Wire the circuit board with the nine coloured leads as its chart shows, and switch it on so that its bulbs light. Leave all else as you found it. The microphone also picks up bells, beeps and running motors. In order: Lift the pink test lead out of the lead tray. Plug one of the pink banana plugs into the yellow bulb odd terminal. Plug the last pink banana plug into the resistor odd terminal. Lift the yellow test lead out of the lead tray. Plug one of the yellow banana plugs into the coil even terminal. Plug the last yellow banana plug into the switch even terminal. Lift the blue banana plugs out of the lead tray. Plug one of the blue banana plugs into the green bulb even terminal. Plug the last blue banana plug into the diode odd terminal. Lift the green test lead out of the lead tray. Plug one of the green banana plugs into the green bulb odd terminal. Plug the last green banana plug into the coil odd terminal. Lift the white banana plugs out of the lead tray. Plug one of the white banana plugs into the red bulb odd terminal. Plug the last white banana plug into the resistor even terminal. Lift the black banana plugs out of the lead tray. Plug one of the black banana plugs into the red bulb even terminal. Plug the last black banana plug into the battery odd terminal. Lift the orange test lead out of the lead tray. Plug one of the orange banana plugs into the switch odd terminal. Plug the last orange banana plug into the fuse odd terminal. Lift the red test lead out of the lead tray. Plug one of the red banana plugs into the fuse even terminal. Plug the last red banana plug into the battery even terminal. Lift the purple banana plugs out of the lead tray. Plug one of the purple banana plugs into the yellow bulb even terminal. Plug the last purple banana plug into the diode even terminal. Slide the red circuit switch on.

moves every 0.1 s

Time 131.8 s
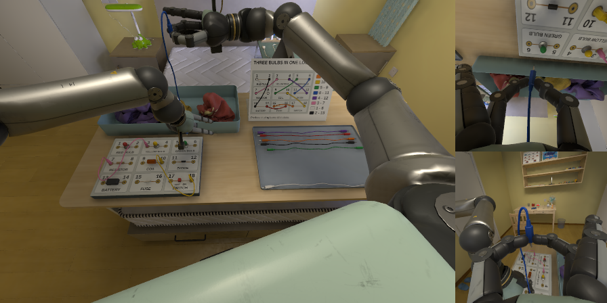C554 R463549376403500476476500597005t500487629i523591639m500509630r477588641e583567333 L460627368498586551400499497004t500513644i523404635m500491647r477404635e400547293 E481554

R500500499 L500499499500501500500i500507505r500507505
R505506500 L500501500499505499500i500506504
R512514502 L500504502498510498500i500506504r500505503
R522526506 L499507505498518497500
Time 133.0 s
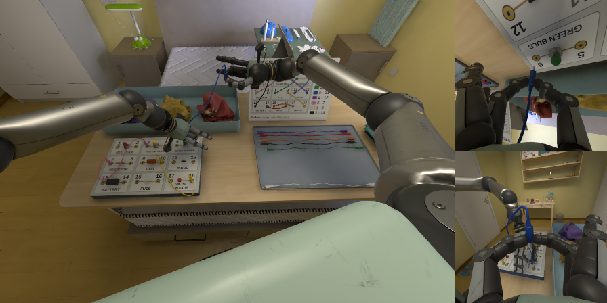C554 R498589388403500476476500597005t500487629i523591639m500509630r477588641e595572326 L461647373534587537415510552004t500512644i523417643m500491647r477419644e394558289 E481554

R533538510 L499511498
R525529507
R516518504 L500500498
R507508501 L500499498
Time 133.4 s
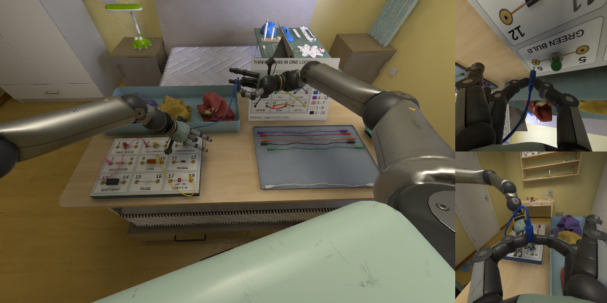C554 R509601391403500476476500597005t500487629i523591639m500509630r477588641e594572327 L461649373533587537415510552004t500512644i523418644m500491647r477420645e394560289 E481554

hold
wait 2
R499499498
hold
R498499498
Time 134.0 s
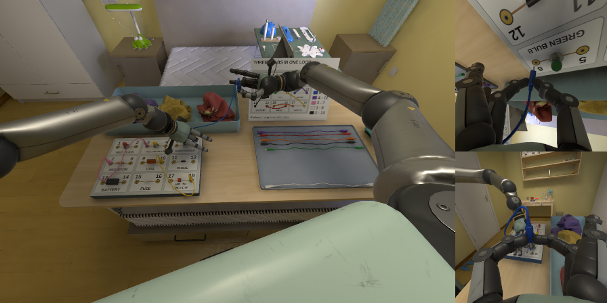C554 R509601391403500476476500597005t500487629i523591639m500509630r477588641e593572327 L461649373533587537415510552004t500512644i523418644m500491647r477420645e394560289 E481554

hold
hold
hold
L498503499501500499500
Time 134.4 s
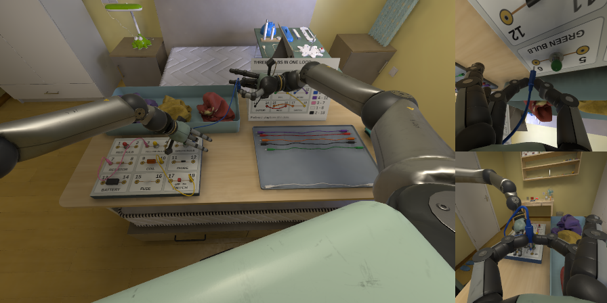C554 R508601391403500476476500597005t500487629i523591639m500509630r477588641e593572327 L462649373534586537415510552004t500512644i523418644m500491647r477420645e394560289 E481554

L497506500501499498500
L497507500
L500505501
L502504502
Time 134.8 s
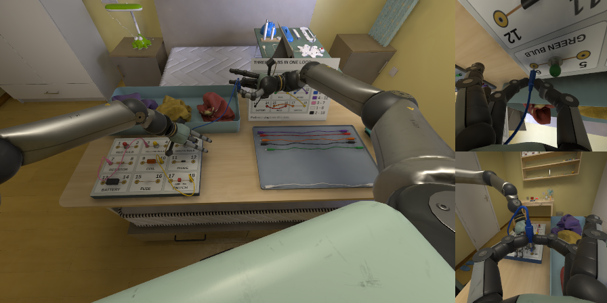C554 R508601391403500476476500597005t500487629i523591639m500509630r477588641e593572327 L461652374535586538415512552004t500512644i523418644m500491647r477420645e394562289 E482554

L502504502
L500505500
L499505498
L498504497
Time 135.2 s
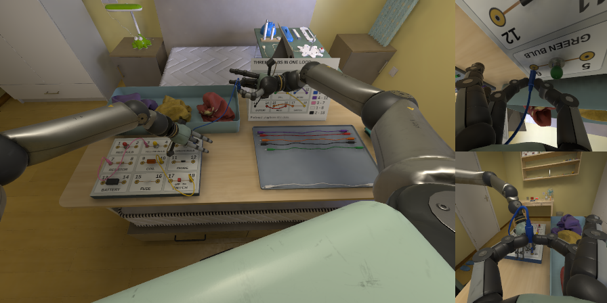C554 R508601391403500476476500597005t500487629i523591639m500509630r477588641e593572327 L462654375535586538415511552004t500512644i523418644m500491647r477420645e395564290 E481554

hold
L499502498
hold
hold
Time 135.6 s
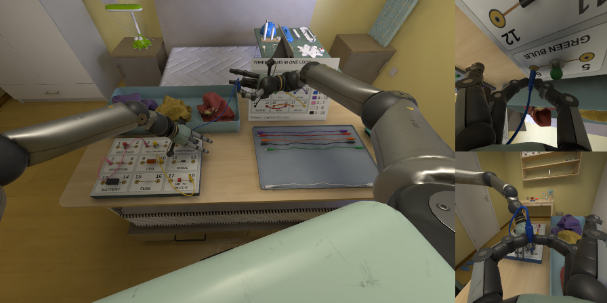C554 R508601391403500476476500597005t500487629i523591639m500509630r477588641e593572327 L461654375535586538415511552004t500512644i523418644m500491647r477420645e395564290 E481554

L499504498
L499507498
L499509498
L498510497
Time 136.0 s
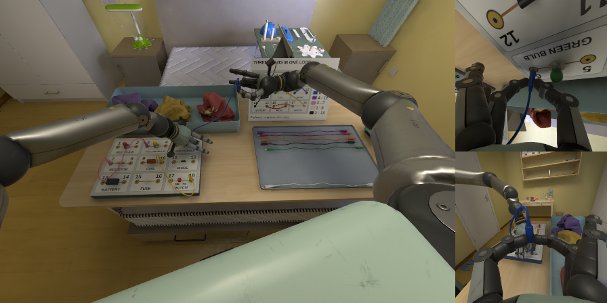C554 R508601391403500476476500597005t500487629i523591639m500509630r477588641e593572328 L462655375535585539415511552004t500512644i523418644m500491647r477420645e395565290 E481554

L498512496
L498513496
L498512497t500479489i500502501m500536476r500501500
hold
L498509496
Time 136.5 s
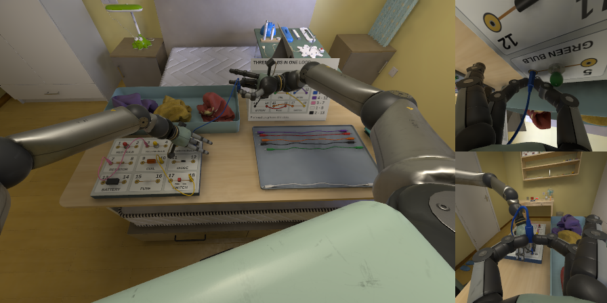C554 R508601392403500476476500597005t500487629i523591639m500509630r477588641e593572328 L461657375535585539415511552004t500512644i523419644m500490647r477422645e395566290 E481554

Lt500480490r500501500
Lt500484493m500529484
L498507496t500495498m500511496
L499505497t500501500m500501500r500499500
L499501497m500500499
L499494497t500501500m500500499
L497483494t500501500
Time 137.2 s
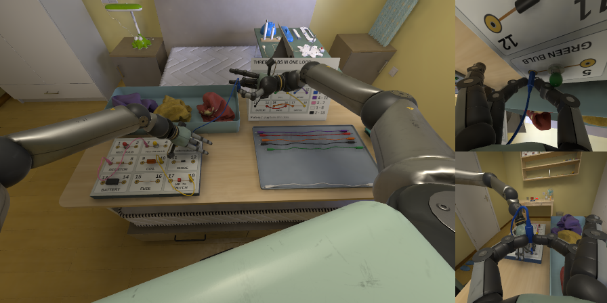C554 R508601391403500476476500597005t500487629i523591639m500509630r477588641e593572327 L461656374535586538415511552008t500514644i523419644m500488647r477421645e395565289 E481554

R499498496 L495473490t500503500m500498500e489483495
R497498489 L490465482t500507500i500493496m500492500r500492496e482477491
R495498481 L486461474i500487492r500486492
R491499470e521511483 L480457467t500505501i500487492r500483490
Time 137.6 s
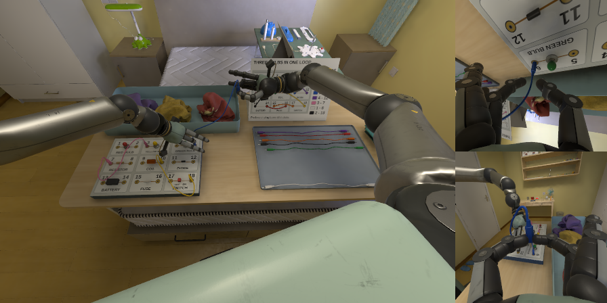C554 R507601388403500476476500597005t500487629i523591639m500509630r477588641e596573325 L457643367534586538415511551018t500519644i523414641m500483647r477415642e386556284 E481554

R488499460 L478456461500501500500i500487491m500498500r500487491
R486499453 L485459460500505500500i500489492r500490492
R486499450 L496461463500510501500r500493494
R486500451 L514462468500518503500i500496496
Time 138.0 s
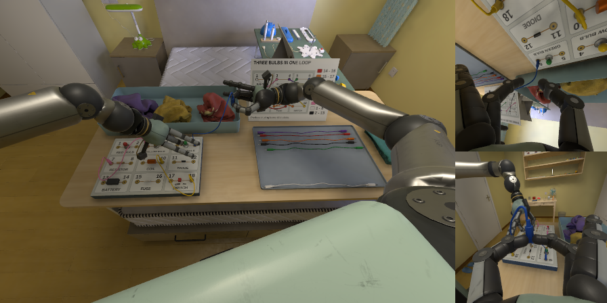C554 R502601372403500476476500597005t500487629i523591639m500509630r477588641e608580314 L451628354536586537417510555023t500521645i523400632m500481647r477401632e374547273 E481554

R486500453500500500500 L529462472501525504500i500498498
R486500453 L538462474501528503500i500497497e513473510
R486500451 L541462474502529503500i500497498
R487500452e514497485 L541462473503530502500
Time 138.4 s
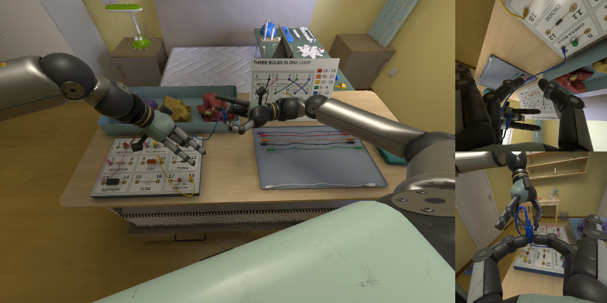C554 R495602349403500476476501597005t500487629i523591639m500509630r477588641e616582304 L466609340543587523446504584023t500521645i523400632m500481647r477398630e377536275 E481554

R487499456 L539463474503529500500i500497497
R489499466 L530470479503523500500i500498498
R493499478 L518482486502514500500
R496500488 L508491494501507499500
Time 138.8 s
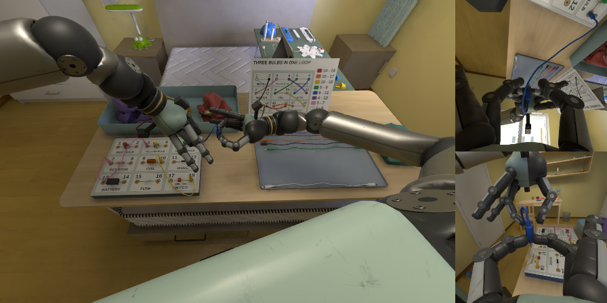C554 R491601335403500476476500597005t500487629i523591639m500509630r477588641e620580300 L478597331548587512477500597023t500521645i523397629m500481647r477398630e382528278 E481554

R498500495 L502497498
hold
hold
hold
hold
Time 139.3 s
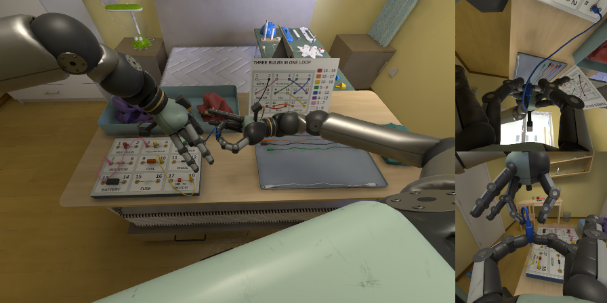C554 R491601334403500476476500597005t500487629i523591639m500509630r477588641e620580300 L479596331549586510479500598023t500521645i523397629m500481647r477398630e383528278 E481554

hold
R500499499
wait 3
L502498497500494501500t500502500m500497500
L506497495499487501500
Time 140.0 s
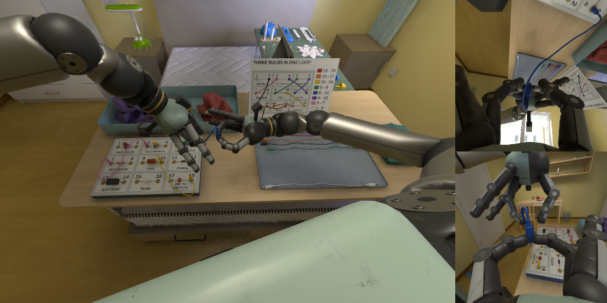C554 R491601334403500476476500597005t500487629i523591639m500509630r477588641e620580300 L480596331549587512476500597023t500521645i523397629m500480647r477398630e383528278 E481554

L511495493499480501500t500502500m500498500
L514494492500474501500e511490506
L517495495500473500500e517488510
L517497499500477499500
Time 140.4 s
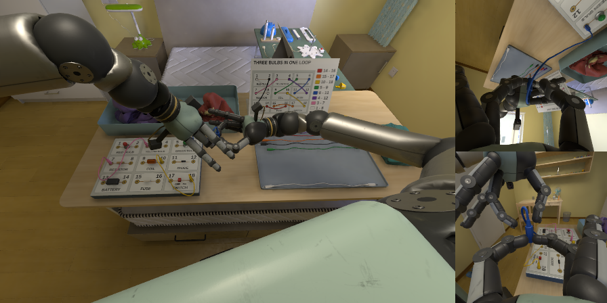C554 R491601334403500476476500597005t500487629i523591639m500509630r477588641e620580300 L485595329541587527444500583027t500523645i523397629m500478647r477398630e388525281 E481554

L513499502501483499500
L509499503501490500500
L504499502500496500500
hold
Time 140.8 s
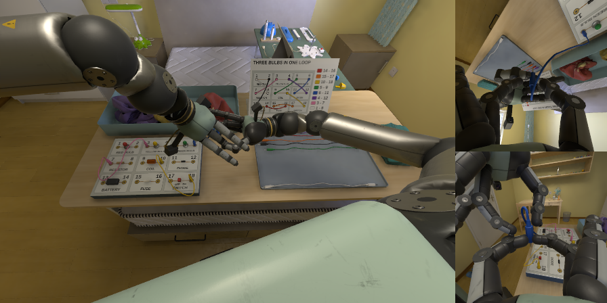C554 R491601334403500476476501597005t500487629i523591639m500509630r477588641e620581300 L490595331536587534431500572027t500523645i523397629m500478647r477398630e393523285 E481554

hold
hold
L501500501501500500500t500498500m500502500
L503501503t500495500m500505500
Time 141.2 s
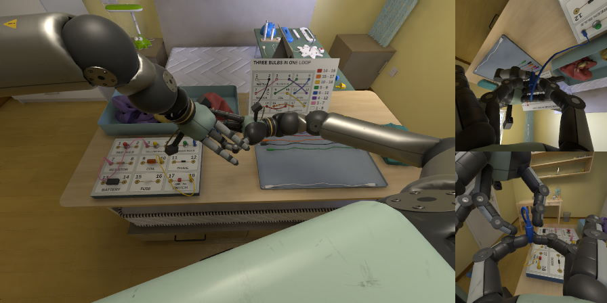C554 R491601334403500476476500597005t500487629i523591639m500509630r477588641e620581300 L490595331536587535431500572027t500523645i523397629m500479647r477398630e394523285 E481554

L502501503t500495500m500505500
L501500501t500495500m500505500
Lt500495500m500505500
Lt500495500m500505500
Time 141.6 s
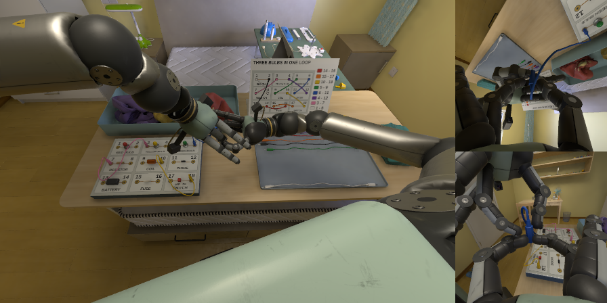C554 R491602334403500476476500597005t500487629i523591639m500509630r477588641e620581300 L491595332536587535431500572017t500518645i523397629m500483647r477398630e394523285 E481554

R499499498 Lt500495500m500505500
Lt500495500m500506500
Lt500500499m500506500
Lt500501499m500507499
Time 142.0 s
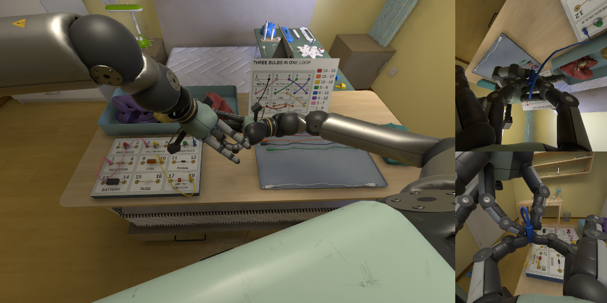C554 R491602334403499476476500597005t500487629i523591639m500509630r477588641e620581300 L491595332536587535431500572010t500514645i523397629m500487647r477398630e394523285 E481554

Lm500507499
Lm500507499
Rt500502500m500495497 Lt500494498i500501501m500509496
Rt500501500m500498499 L499500499500499500500t500484494i500506505m500521489r500505504
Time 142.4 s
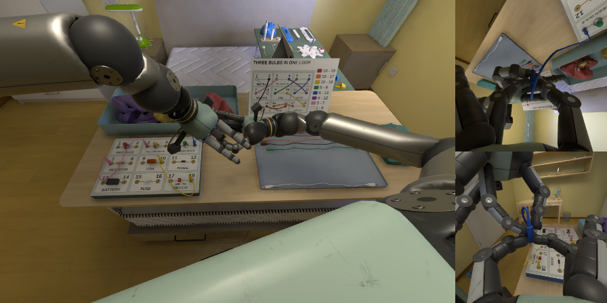C554 R491602334403500476476500597005t500487629i523591639m500509630r477588641e620581300 L491595332536587535431500572007t500516645i523397629m500491647r477398630e394523285 E481554

Rt500499500m500501500 Lt500476489m500531480r500506505
Lt500482492i500506505m500525486r500506505
Rt500498500m500501500 Lt500489495i500506505m500516492r500506505
Rt500498500m500501500 Lt500490496i500506505m500515493r500507505
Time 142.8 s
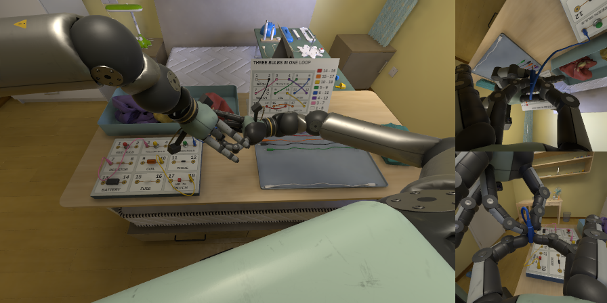C554 R491602334403500476476500597007t500486629i523591639m500511631r477588641e620581300 L491595332536587535430500571005t500514644i523404635m500491647r477404635e395523286 E481554

Rt500496500m500503500 Li500507505r500507505
Rt500493500i500504497m500506500r500505497 Li500506504m500516492r500507504
Ri500507494r500510493 Lr500507504
Rt500497500 Li500504502r500507504
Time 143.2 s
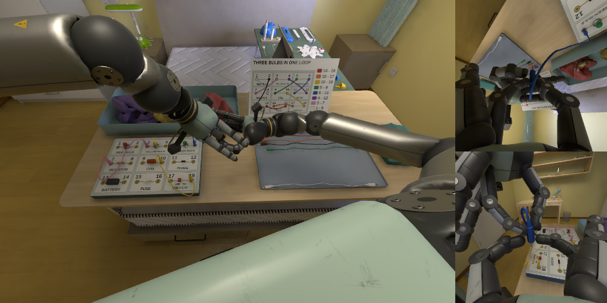C554 R491602334403500476476500597017t500481629i523594637m500515631r477592638e620581300 L491595332536587535430500571005t500514644i523411640m500491647r477413641e395523286 E481554

Rt500501500i500508494 Li500504502r500507504
Ri500506495r500505496 Li500504502r500506503
R500499499t500501500r500504496 Li500505502
R505500500i500502498r500504496
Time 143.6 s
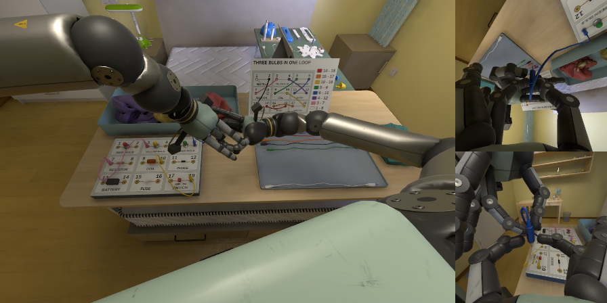C554 R491602334403500476476500597018t500481629i523601631m500517631r477598633e620581300 L491595332536587535430500571005t500514644i523416642m500491647r477420644e395523286 E481554

R512501502r500504496 Li500505502r500502501
R520501504503500499500r500502498
R526501507506500498500r500505496
R526501510514499496500
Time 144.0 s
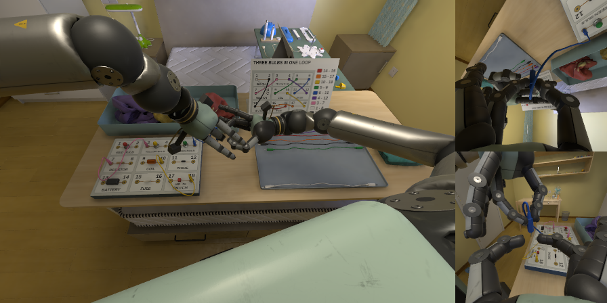C554 R499602337403502476476497597018t500481629i523602629m500517631r477598634e623576297 L491595332536587535430500571005t500514644i523421644m500491647r477422645e395523286 E481554

R522501512523497494500 L498500499
R518499514530495492500 L492504501500499500500
R516498514534494490500r500502498 L483509504500498500500
R517498515537491489500 L470517509500496500500
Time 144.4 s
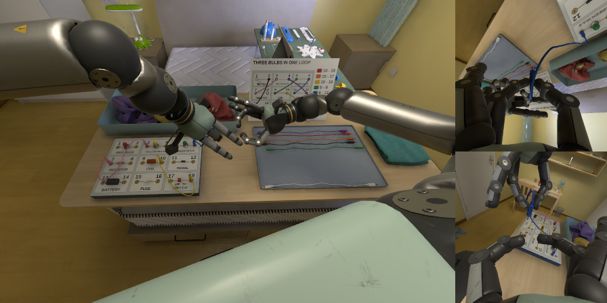C554 R508603343406523476468461586018t500481629i523602629m500517631r477601630e625567298 L487597333535587535429500570005t500514644i523421644m500491647r477422645e392525285 E481554

R517498514537488489500 L459524512500494500500
R516498514535486489500r500502498 L452528514500493500500e473519484
R516498514533484489500 L451528515500493500500
R515500512532482489500r500503497 L451528515501493500500
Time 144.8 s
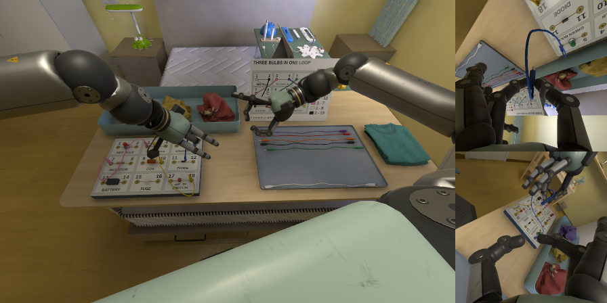C554 R516604350417550477445432548018t500481629i523602629m500517631r477601631e623563303 L469609340532587538423500563005t500514644i523421644m500491647r477422645e381533278 E481554

R514503509530481489500 L452529514501493500500
R512508501528479489500 L451529514500493500500
R511513494527477489500 L452529514500493500500
R509518490526476488500 L460532512501494500500e490517490
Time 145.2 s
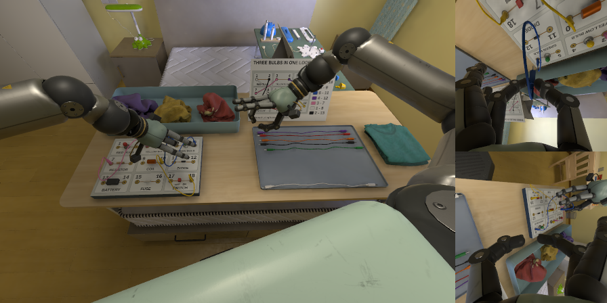C554 R522608351433572480427431498018t500481629i523602629m500517631r477601631e619560308 L448622347528587541417501555005t500514644i523421644m500491647r477422645e372543270 E481554

R509520488525475488500e494492509 L470535509501496500500
R508521487522473488500e492489511 L483539504t500489495i500501501m500518491
R509521487520472487500e491486511 L493541500500499501500
R508521487519471487500e490484513 L498537499t500490496m500516492
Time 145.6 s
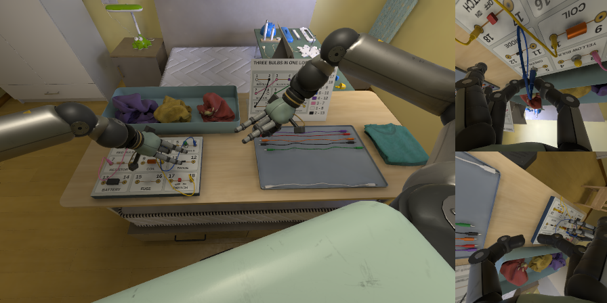C554 R527617347455588484428454448018t500481629i523602629m500517631r477601631e617555312 L440638350526587542415500552005t500514644i523422645m500491647r477422645e371551269 E481554

R509522486517470486500e488484515 L499532499
R508522485515469485500e483481517 L500521499
R509524485513469485500e482478517 L500512498
R511528484509474487500e485483514
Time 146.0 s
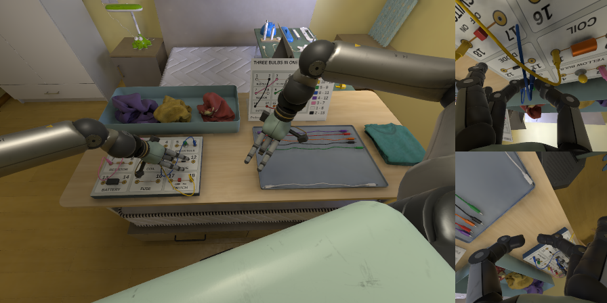C554 R531627341480598491455483412018t500481629i523602629m500517631r477601631e611546317 L440648350526587543415500552005t500514644i523422645m500491647r477422645e372556270 E481554

R512532482506481490500e489492510 L499500499
R514538479504486493500e493499506
R515541478502490495500e499509503
R515540479502492496500e498514502
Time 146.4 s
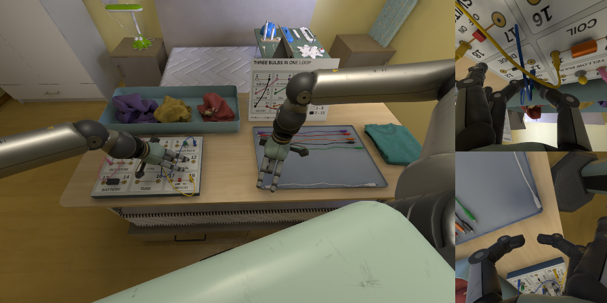C554 R538644333494600494475493403018t500481629i523602629m500517631r477601631e609547320 L440649350526587543415500552005t500514644i523422645m500491647r477422645e372557270 E481554

R513538479502492496500 L500499499
R510528484501494497500
R506517490501497499500
R503508495e501509498
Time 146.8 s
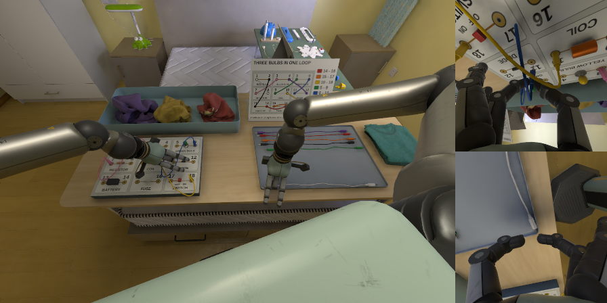C554 R542657327498600496483495401018t500481629i523602629m500517631r477601631e608552320 L440649350526587543415500552005t500514644i523422645m500491647r477422645e372557270 E481554

R501502497500499500500
hold
hold
hold
hold
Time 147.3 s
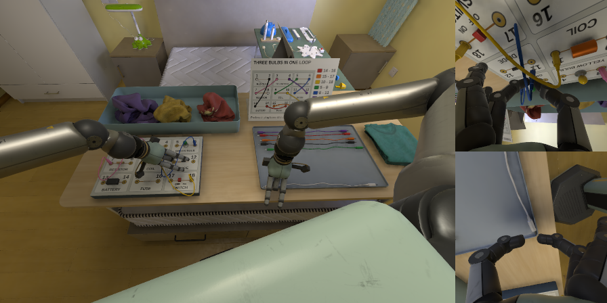C554 R543657326498600495484495401018t500481629i523602629m500517631r477601631e609553320 L440649350526587543415500552005t500514644i523422645m500491647r477422645e372556270 E481554

L501503499499500497500
L501506499498500496500
L501507500498500497500
L502506501
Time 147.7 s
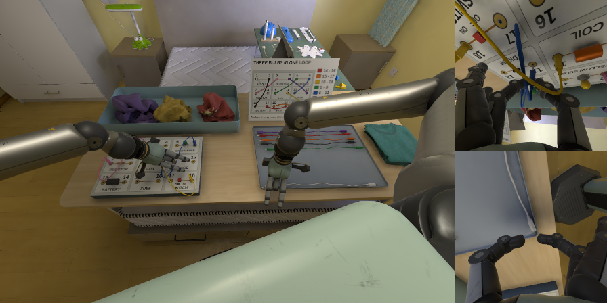C554 R543657326498600495484495401018t500481629i523602629m500517631r477601631e609553320 L440651350529587541415504552005t500514644i523422645m500491647r477422645e372558270 E481554

L502505502
L502504502
L501504500
L500505498
